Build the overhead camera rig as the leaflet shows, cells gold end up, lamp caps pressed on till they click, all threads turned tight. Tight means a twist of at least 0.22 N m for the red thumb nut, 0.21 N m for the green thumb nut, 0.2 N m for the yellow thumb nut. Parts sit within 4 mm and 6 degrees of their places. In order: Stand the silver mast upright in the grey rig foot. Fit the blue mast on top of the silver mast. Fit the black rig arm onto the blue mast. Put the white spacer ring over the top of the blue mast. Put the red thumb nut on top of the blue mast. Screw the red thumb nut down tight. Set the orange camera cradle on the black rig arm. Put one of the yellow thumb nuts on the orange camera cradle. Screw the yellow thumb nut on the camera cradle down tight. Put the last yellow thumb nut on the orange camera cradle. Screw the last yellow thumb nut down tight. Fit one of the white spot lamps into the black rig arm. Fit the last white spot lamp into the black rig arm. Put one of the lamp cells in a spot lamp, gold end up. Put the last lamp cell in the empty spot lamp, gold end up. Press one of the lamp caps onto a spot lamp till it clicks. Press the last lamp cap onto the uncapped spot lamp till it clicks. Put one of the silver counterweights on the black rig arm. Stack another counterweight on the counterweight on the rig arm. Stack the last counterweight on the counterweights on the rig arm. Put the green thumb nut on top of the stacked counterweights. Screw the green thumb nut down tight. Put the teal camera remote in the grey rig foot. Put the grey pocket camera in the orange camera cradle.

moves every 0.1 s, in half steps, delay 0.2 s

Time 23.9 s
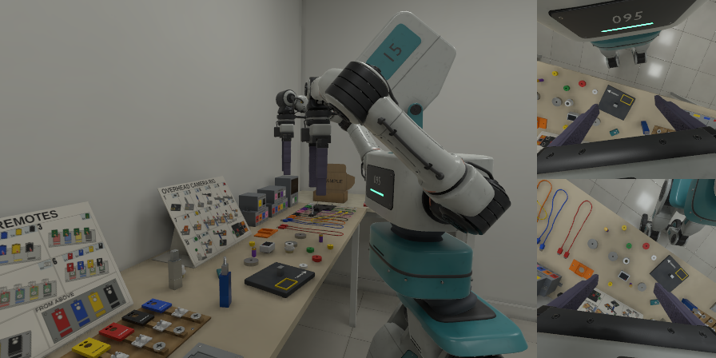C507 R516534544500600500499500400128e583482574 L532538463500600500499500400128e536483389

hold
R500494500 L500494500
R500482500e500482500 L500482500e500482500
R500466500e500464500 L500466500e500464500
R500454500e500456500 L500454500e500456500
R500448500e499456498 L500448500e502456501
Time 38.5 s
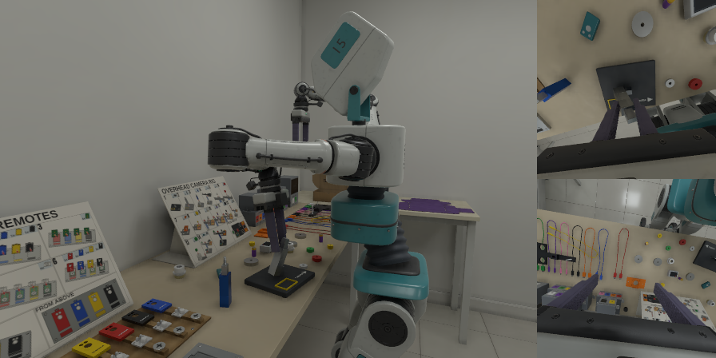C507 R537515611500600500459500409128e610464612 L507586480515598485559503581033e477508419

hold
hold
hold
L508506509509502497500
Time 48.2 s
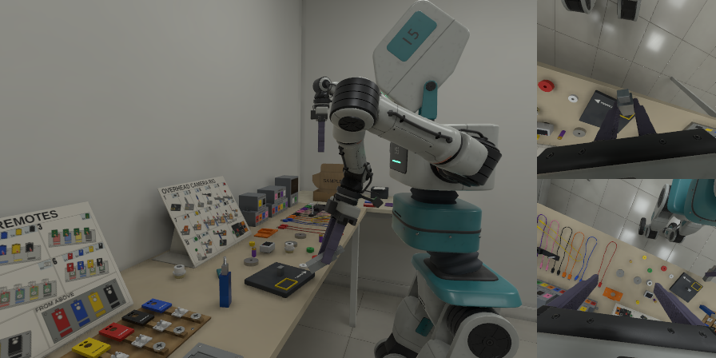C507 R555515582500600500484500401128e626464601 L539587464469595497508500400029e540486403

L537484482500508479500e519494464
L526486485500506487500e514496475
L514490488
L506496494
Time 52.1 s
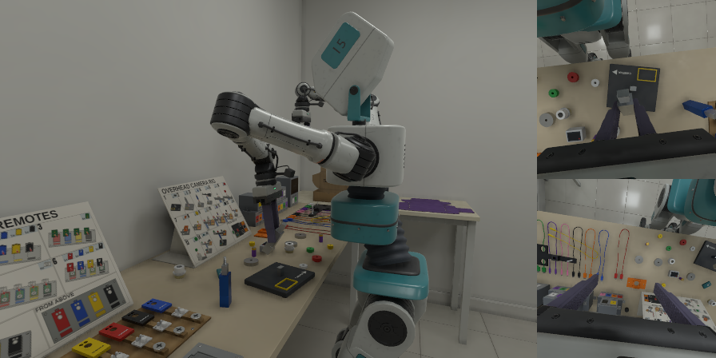C507 R538515612500600500458500409128e612464612 L504581489516598493461500408029e480490424

L512498481486514471500e489516522
L510502480484514470500e488516532
L510504482483514472500
L509506484483514474500
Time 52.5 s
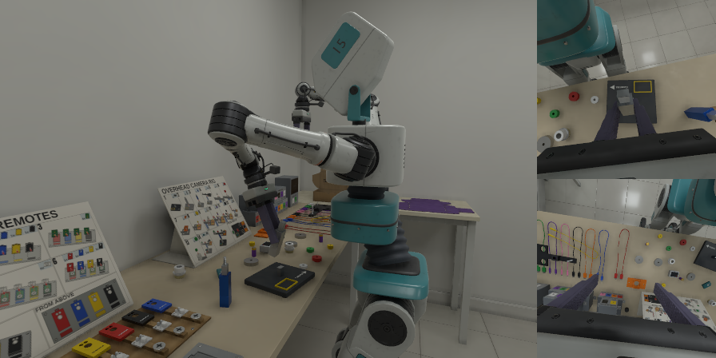C507 R538515612500600500458500409128e612464612 L507580485537591480451500413029e477494427

L506512487484514478500
L505518491487510481500
L501518496493506489500
L501514498
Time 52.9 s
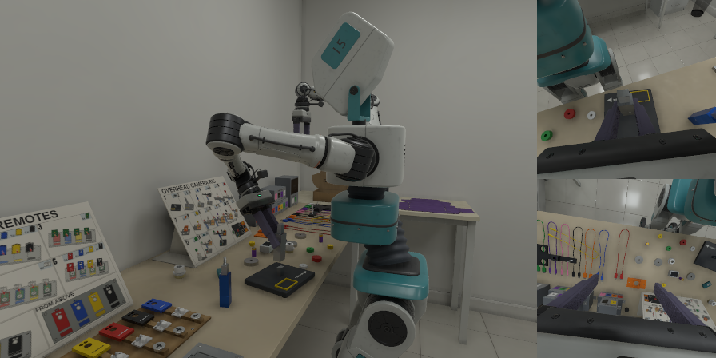C507 R538515612500600500458500409128e612464612 L508583482550579464442500418029e474500436

L500508500
hold
hold
hold
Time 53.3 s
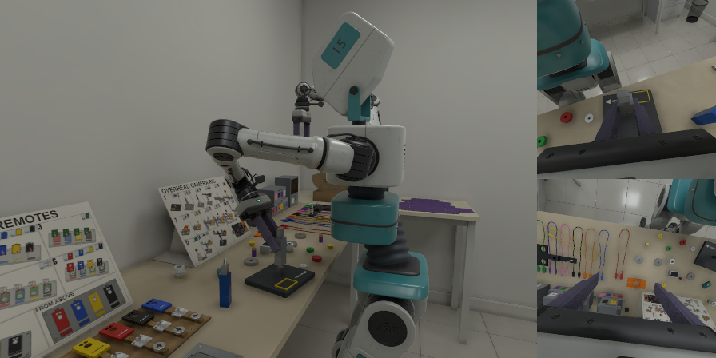C507 R538515612500600500458500409128e612464612 L508585482552576462441500419029e473503439

hold
hold
hold
L501500498
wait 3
L502500501
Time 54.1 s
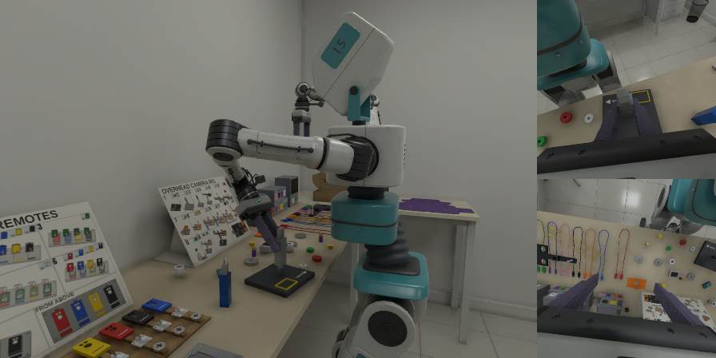C507 R538515612500600500458500409128e612464612 L508585481552577462441500419029e473503438

L502504499500498500500
L503508497
L501510498
L500510500
L499510502
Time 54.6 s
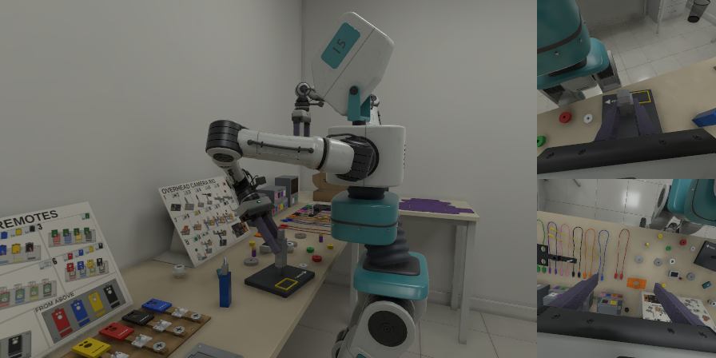C507 R538515612500600500458500409128e612464612 L509587481552577462442500419029e473504438

L500512500
L500500500500500500500
hold
hold
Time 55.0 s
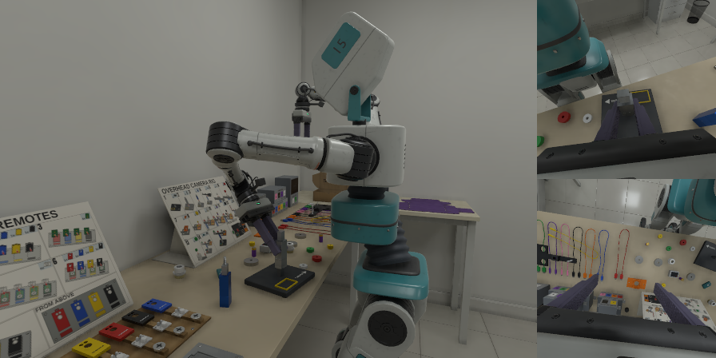C507 R538515612500600500458500409128e612464612 L509587481552576462442500419029e473504438

hold
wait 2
L502494501
L502488501
L500490500
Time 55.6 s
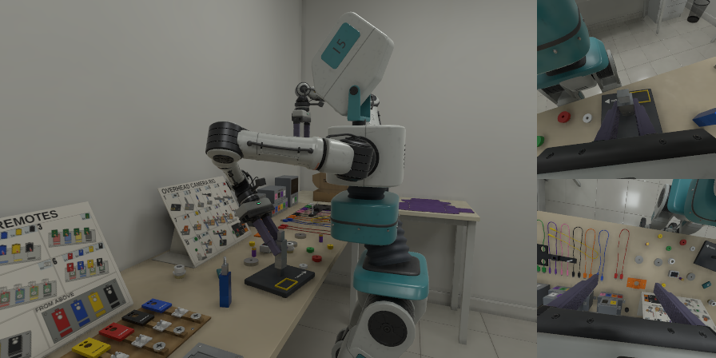C507 R538515612500600500458500409128e612464612 L509587481552577462442500419029e473504438

hold
hold
hold
hold
L500500500499500498500
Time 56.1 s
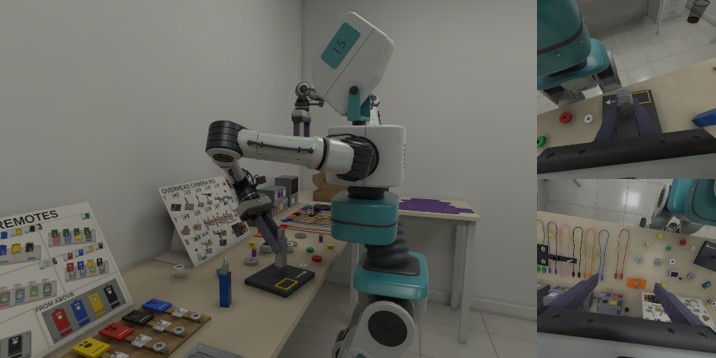C507 R538515612500600500458500409128e612464612 L509586481552576462442500419029e473504438

L500502500497500495500
L500506500
L500508500
L500510500
L500510500
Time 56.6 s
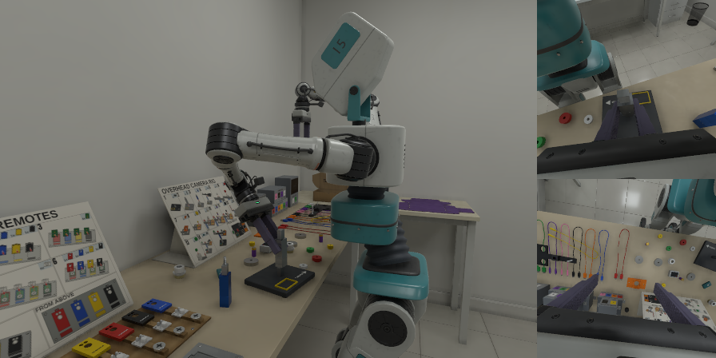C507 R538515612500600500458500409128e612464612 L509586481554575461442500419029e473505439

L500512500
L500500500
hold
hold
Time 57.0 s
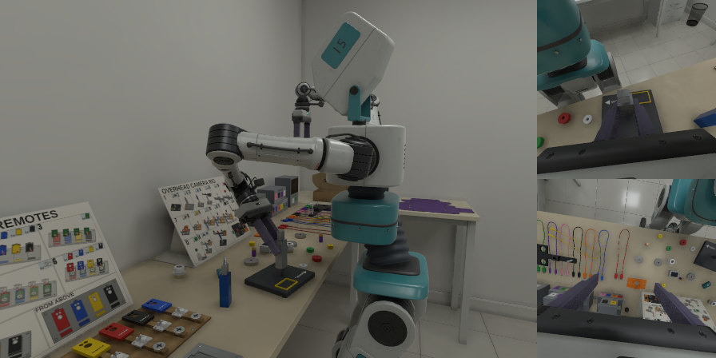C507 R538515612500600500458500409128e612464612 L509587481554574461441500419029e473506439

hold
hold
hold
L500494500
L500488500
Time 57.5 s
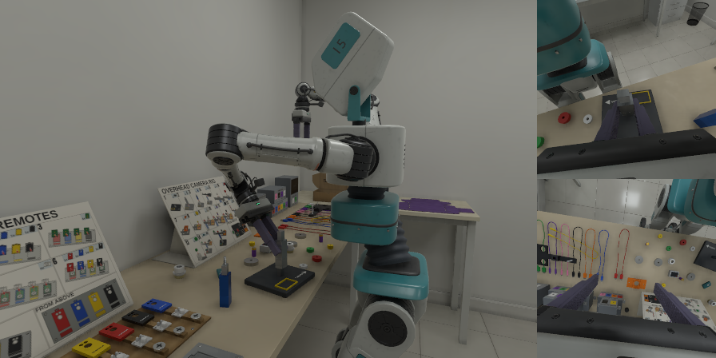C507 R538515612500600500458500409128e612464612 L509587481554575461442500419029e473506439

L500490500
hold
hold
hold
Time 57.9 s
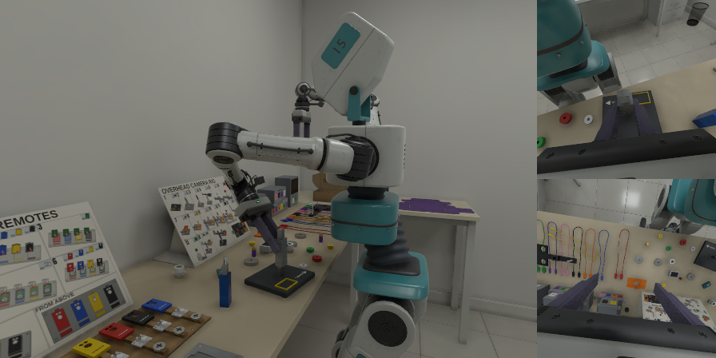C507 R538515612500600500458500409128e612464612 L509586481554575461442500419029e473505438

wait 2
L499502502499498498500
L499506502
L500510500
L500510500
L500510500
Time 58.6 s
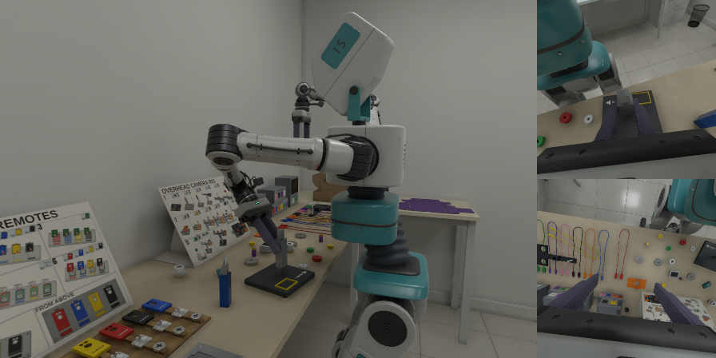C507 R538515612500600500458500409128e612464612 L509587481555574461442500418029e473506439

L500512500
L500500500500500500500
hold
hold
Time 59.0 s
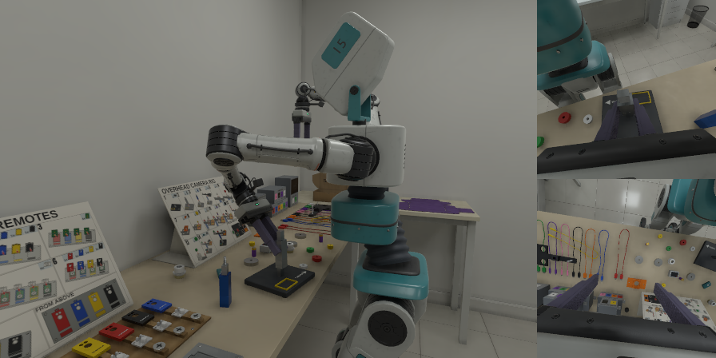C507 R538515612500600500458500409128e612464612 L509587481555574461442500418029e473506439

hold
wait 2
L500494500
L500488500
L500490500
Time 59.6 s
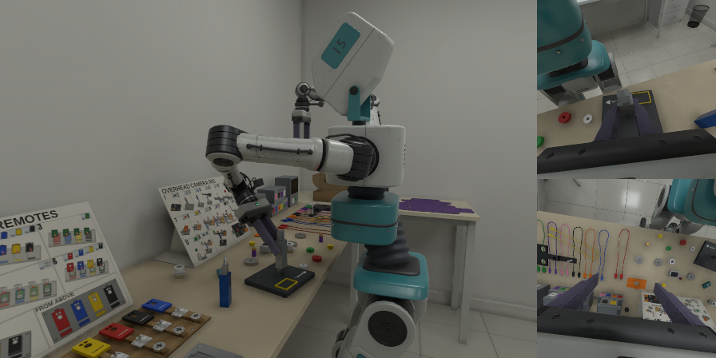C507 R538515612500600500458500409128e612464612 L509587481555574461442500418029e473506439

hold
hold
hold
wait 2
L499504502501502502500
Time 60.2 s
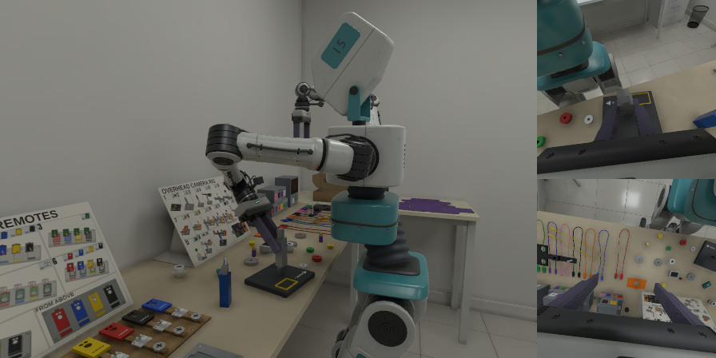C507 R538515612500600500458500409128e612464612 L509586481555574461442500418029e473506439

L499508502
L500510500501502502500
L500510500
L500510500
L500514500
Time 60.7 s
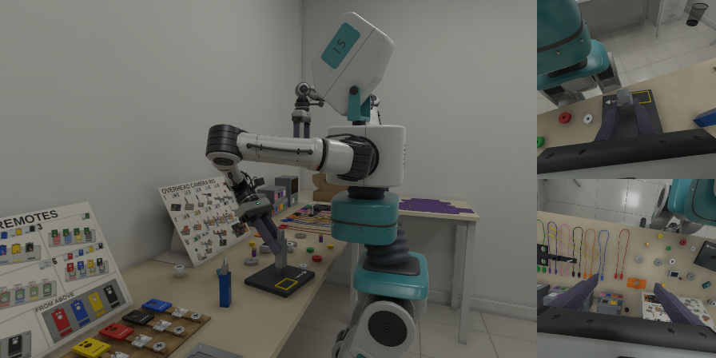C507 R538515612500600500458500409128e612464612 L509587481553575461441500419029e473506439

L500500500
hold
hold
hold
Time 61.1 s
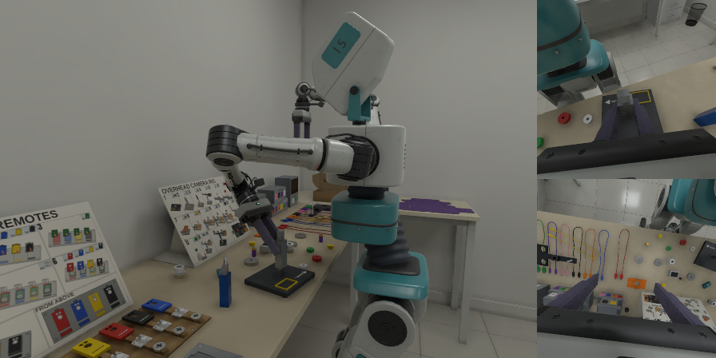C507 R538515612500600500458500409128e612464612 L509587481553575461441500419029e473506439

hold
hold
L500492500
L500488500
L500490500
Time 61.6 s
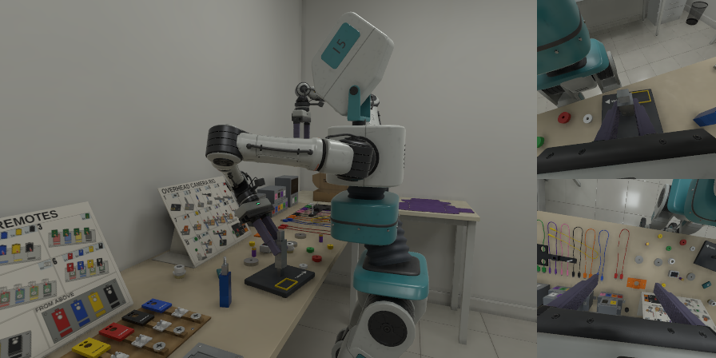C507 R538515612500600500458500409128e612464612 L509587481553575461441500419029e473506439

hold
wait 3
L500502500
L501506498499498498500
L502508499
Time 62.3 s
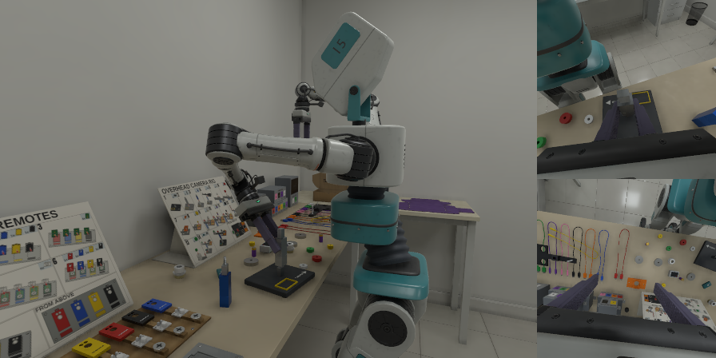C507 R538515612500600500458500409128e612464612 L509586481553575461441500419029e473505438

L502508499
L500510500
L500510500
L500500500
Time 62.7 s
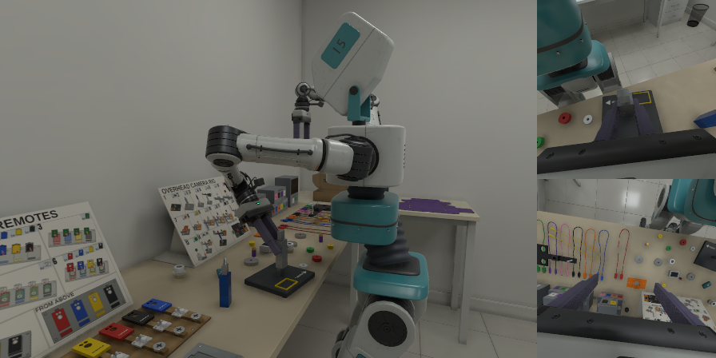C507 R538515612500600500458500409128e612464612 L509587481554574461442500419029e473507439

hold
hold
hold
hold
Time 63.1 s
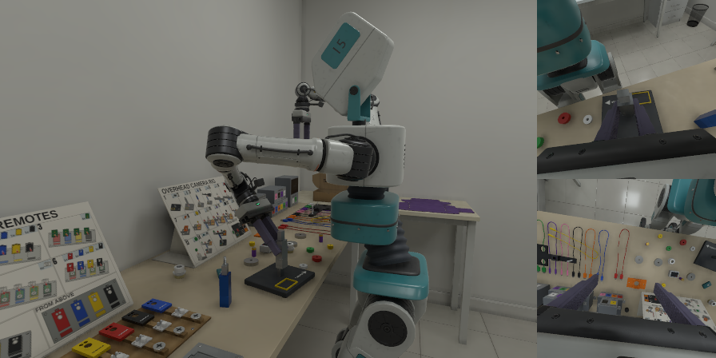C507 R538515612500600500458500409128e612464612 L509587481554574461442500419029e473507438

hold
L499494502
L499488502
L500490500
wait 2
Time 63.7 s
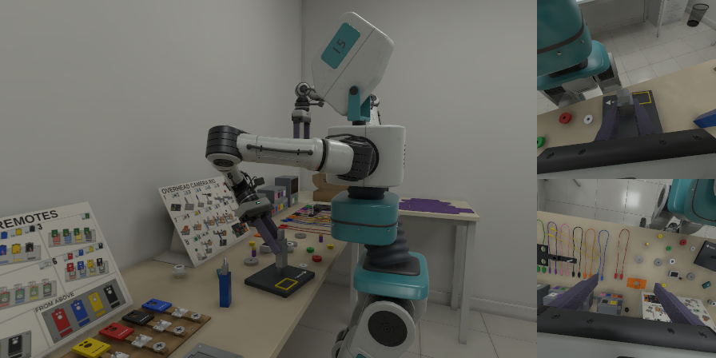C507 R538515612500600500458500409128e612464612 L509586481554574461442500419029e473506438

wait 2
L500502500
L500506500500502500500
L500508500
L500508500
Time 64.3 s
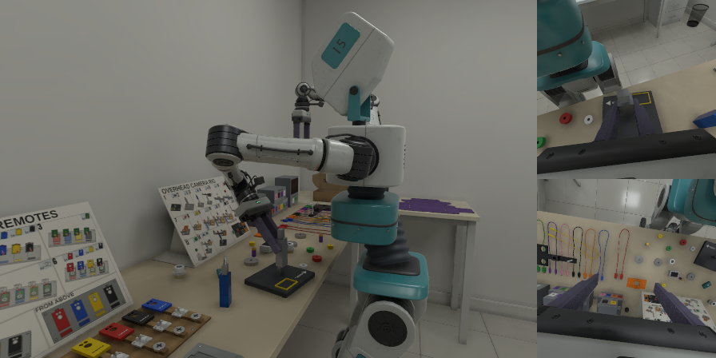C507 R538515612500600500458500409128e612464612 L509586481554574461442500419029e473506438

L500510500
L500510500
L500500500
hold
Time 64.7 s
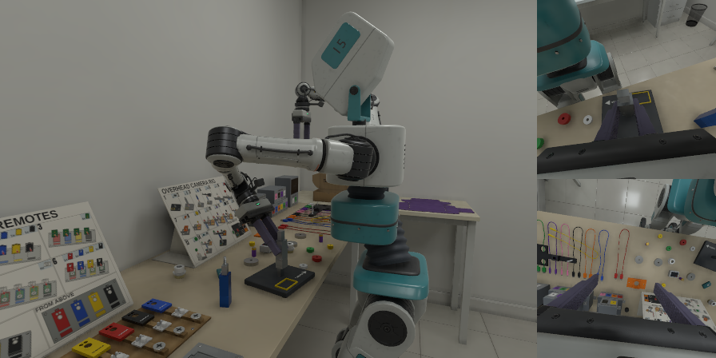C507 R538515612500600500458500409128e612464612 L509587481554574460441500419029e473507439

hold
hold
hold
hold
L500494500
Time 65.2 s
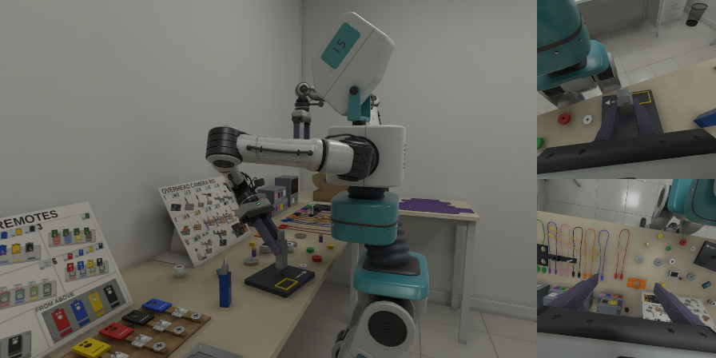C507 R538515612500600500458500409128e612464612 L509587481554575461441500419029e473507439

L500488500
L500490500
hold
hold
hold
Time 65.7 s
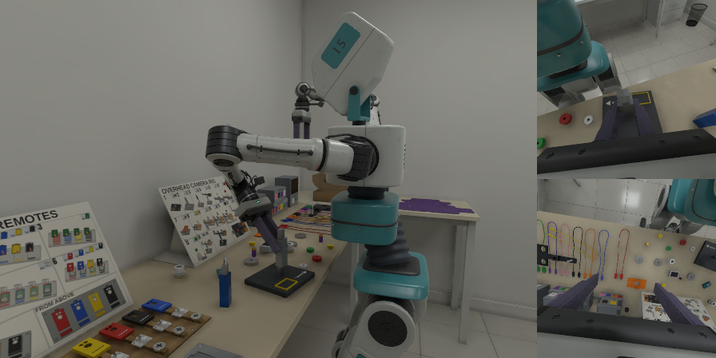C507 R538515612500600500458500409128e612464612 L509586481554575461441500419029e473506438

hold
L500502500
L500506500499500502500
L500508500
L502508501
L500510500
L500510500
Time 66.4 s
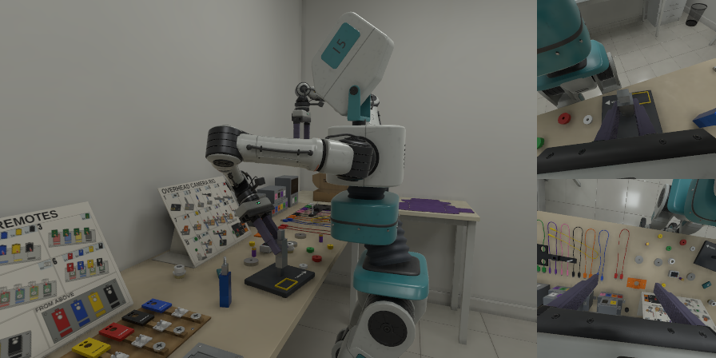C507 R538515612500600500458500409128e612464612 L509587481553575460441499419029e473507439

L500500500
hold
hold
hold
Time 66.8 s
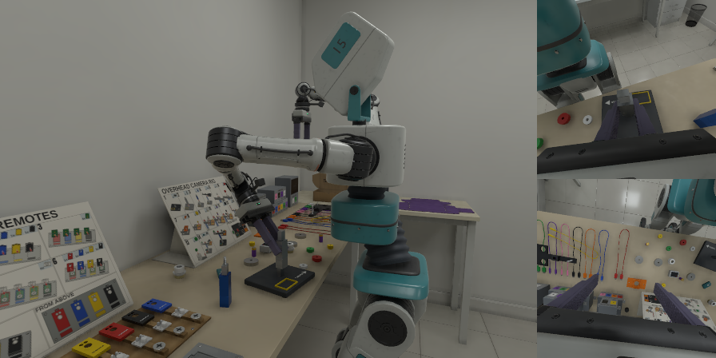C507 R538515612500600500458500409128e612464612 L509587481553575460441499419029e473507439

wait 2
L500498500
L500496500
L498494501502500501500
L495496503503500503500
hold
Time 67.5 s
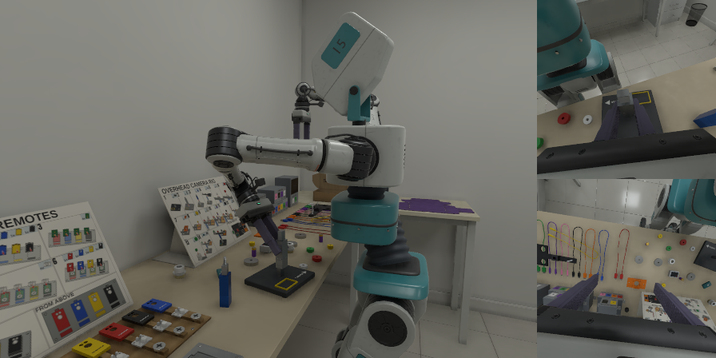C507 R538515612500600500458500409128e612464612 L509587481553575460441499419029e473507438

hold
hold
L500504500
L500508500
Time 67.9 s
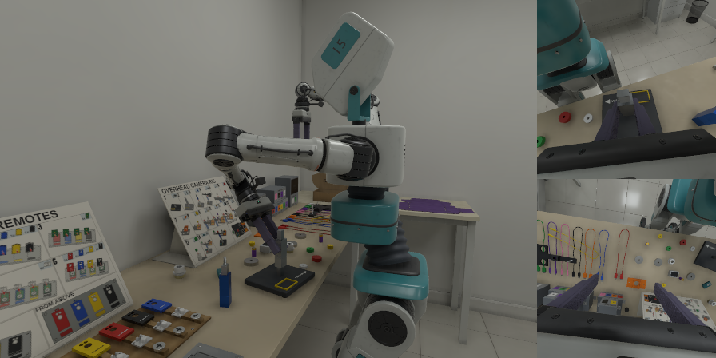C507 R538515612500600500458500409128e612464612 L509587481552576462441500419029e473506438

L500510500
L500510500
L500510500
L500510500
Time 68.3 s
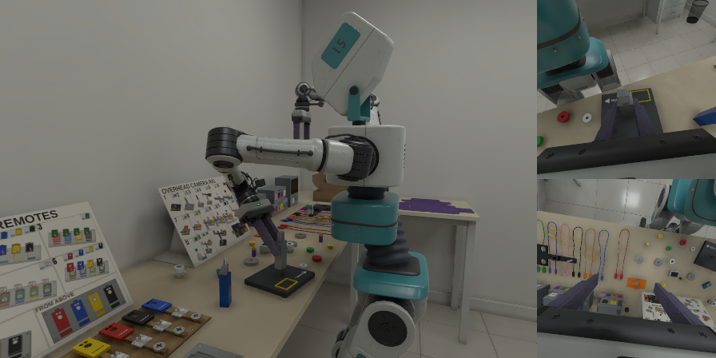C507 R538515612500600500458500409128e612464612 L509588481552576462441500419029e473507438

L500510500
L500510500
L500510500
L500510500
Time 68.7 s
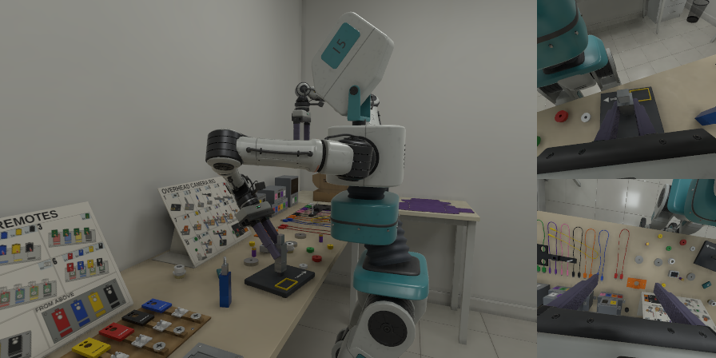C507 R538515612500600500458500409128e612464612 L509591481552576462441500419029e473509438

L500510500
L500510500
L500510500
L500510500
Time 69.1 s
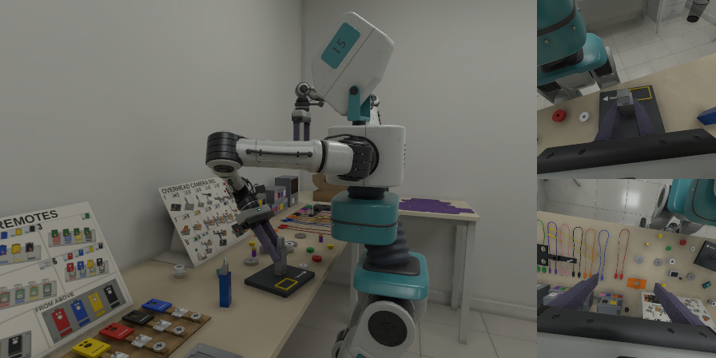C507 R538515612500600500458500409128e612464612 L509593481552576462441499419029e473510439

L500508500
hold
L500500500
hold
hold
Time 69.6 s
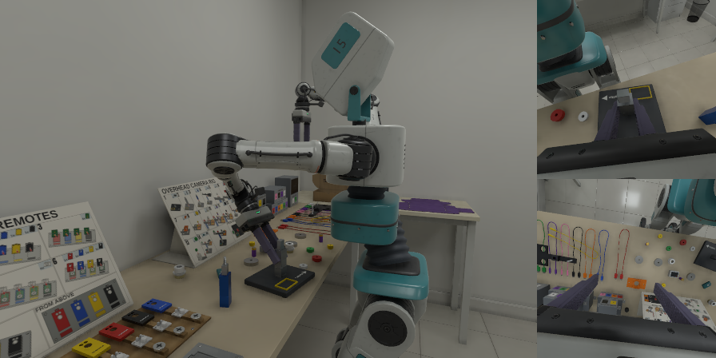C507 R538515612500600500458500409128e612464612 L509594481552576461441500419029e473511439

hold
hold
hold
L500500500500500500510
L500500500500500500509
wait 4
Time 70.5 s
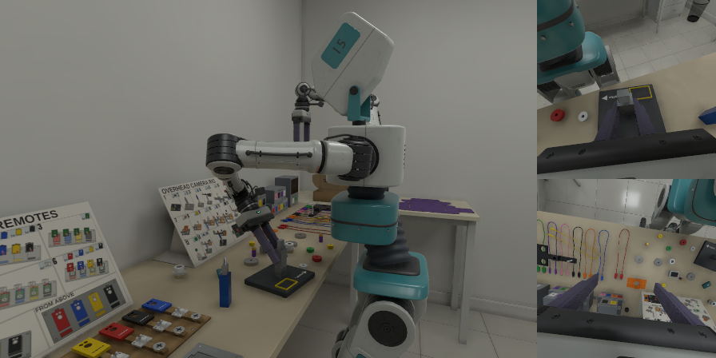C507 R538515612500600500458500409128e612464612 L509594481552576462441500419038e473511439

L498498501
L487482509
L476462518
L463446526
L452436527502498501512
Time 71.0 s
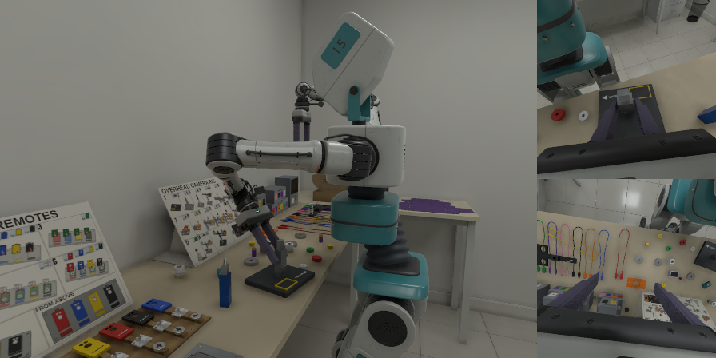C507 R538515612500600500458500409128e612464612 L507593482552576462441500419038e473510440

L443438508503492505500
L439446481505484510500e510462455
L434456455509478513500
L431466437510476516500
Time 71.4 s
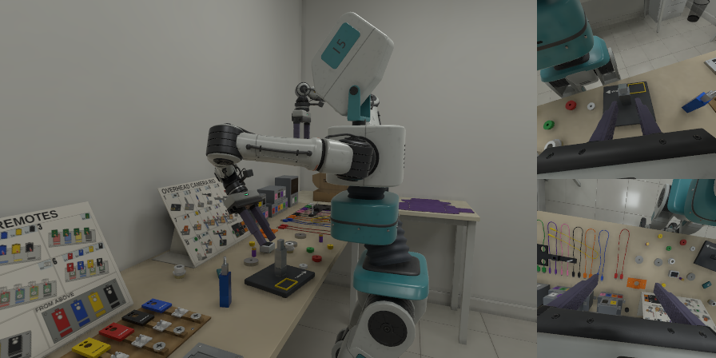C507 R538515612500600500458500409128e612464612 L497580487552577464443500418050e473505440

L432472429507474517500
L435476426507474519500
L436480422505474518500e541492414
L435484420505474518500e542494425
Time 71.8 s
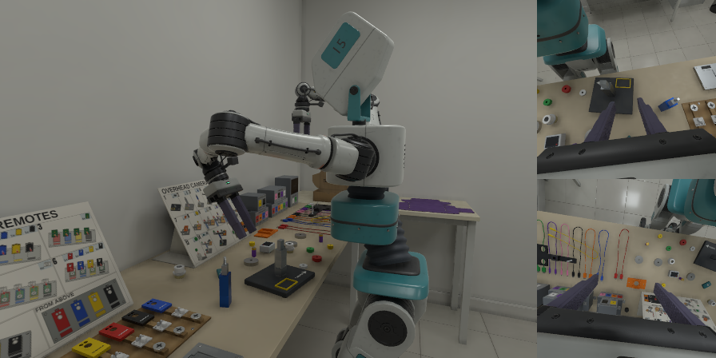C507 R538515612500600500458500409128e612464612 L482571474548585479460500408050e478500420

L435490420503474518500
L439500425501476517500
L456516445501486511500
L473526467500494506500
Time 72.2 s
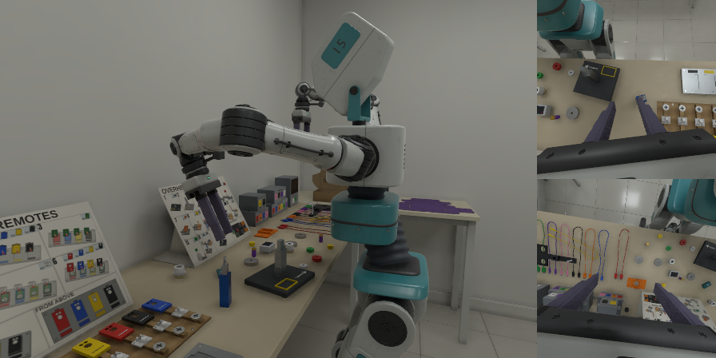C507 R538515612500600500458500409128e612464612 L468568457539592493479501402050e487500402

L488528486
L497522497
hold
hold
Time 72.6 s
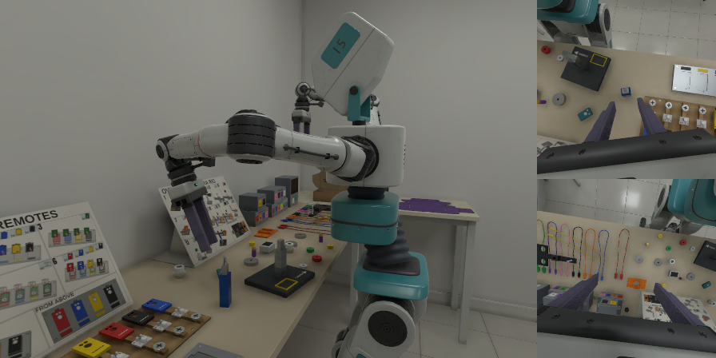C507 R538515612500600500458500409128e612464612 L461572448534594496487501401050e490503397

hold
hold
hold
L506518500
L513536500
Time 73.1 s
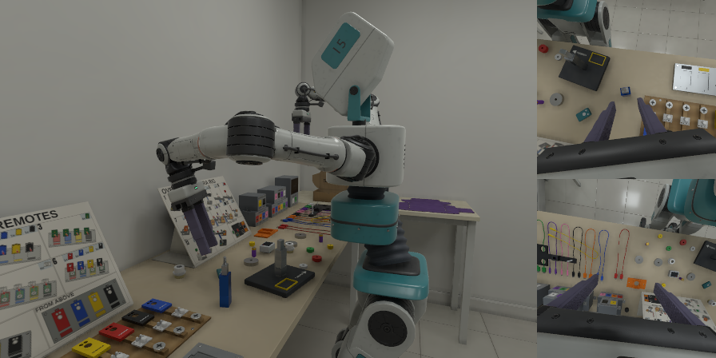C507 R538515612500600500458500409128e612464612 L461574448534594496486500401050e490503397

L517546499
L519550499
L520554498
L520556498e501508498
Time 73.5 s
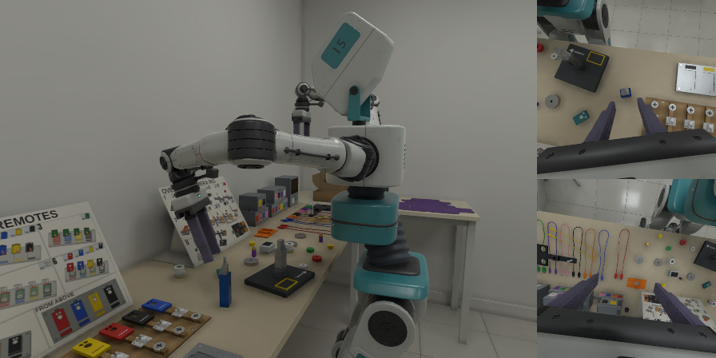C507 R538515612500600500458500409128e612464612 L463580448534594495486500401050e490505396

L520556498
L519552499
L517542499
L511532497500500500460
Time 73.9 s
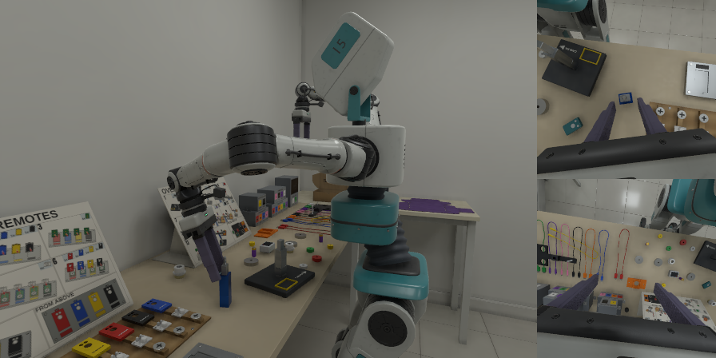C507 R538515612500600500458500409128e612464612 L468594448534594495486500401050e491509395

L507520498500500500460
L504510499500500500460
L502504501500500500460
L500502500500500500490
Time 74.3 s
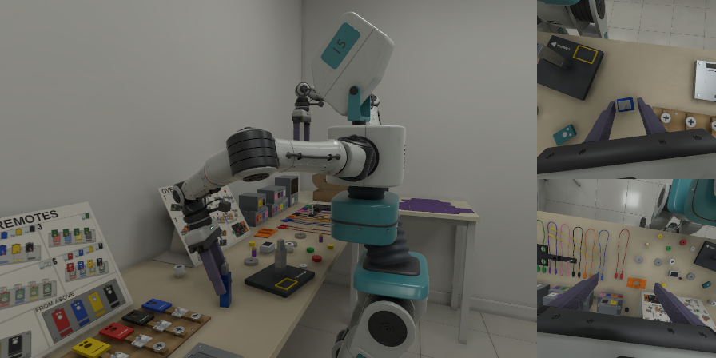C507 R538515612500600500458500409128e612464612 L470600447534594495486500401042e491510395

L500502500500500500490
L500502500500500500490
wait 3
L502484501
L505464504
L519444518500506500500
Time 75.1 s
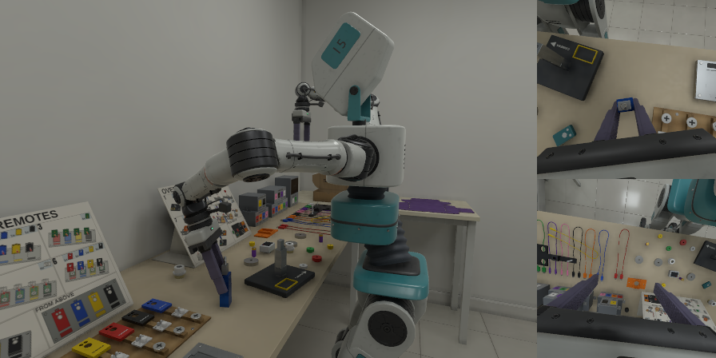C507 R538515612500600500458500409128e612464612 L471599447534594495486500401030e491510395

L534434531500514500500
L546434541500520500500
L552438549501522498500
L555442552499524498500e481466528
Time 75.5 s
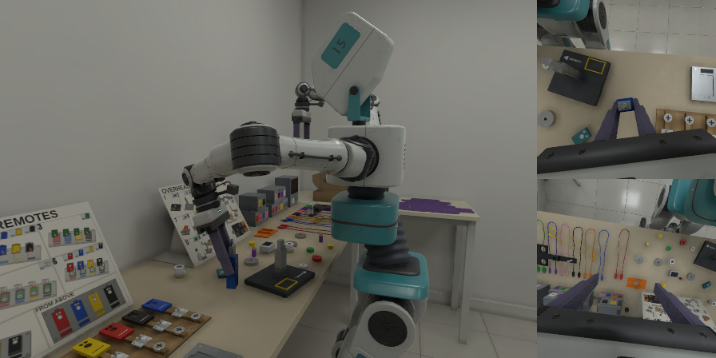C507 R538515612500600500458500409128e612464612 L476587452533594493479500402030e492508394

L557444553499524498500
L557444553501522498500
L557446553501522498500
L559450553501524498500
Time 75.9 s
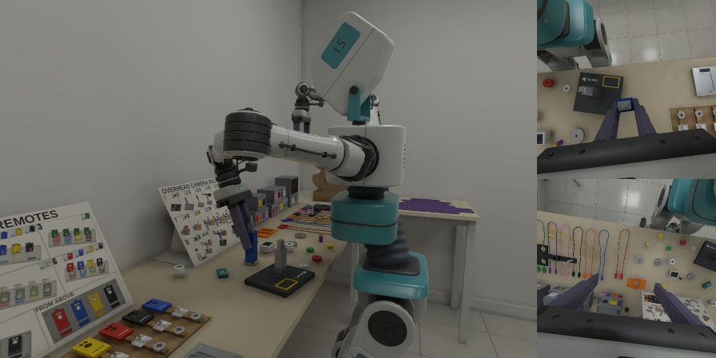C507 R538515612500600500458500409128e612464612 L488575464531594486462499408030e488501400

L558452555501522498500e478460558
L557460555501518498500e482460559
L550474549501516498500e484468558
L536496534502510499500
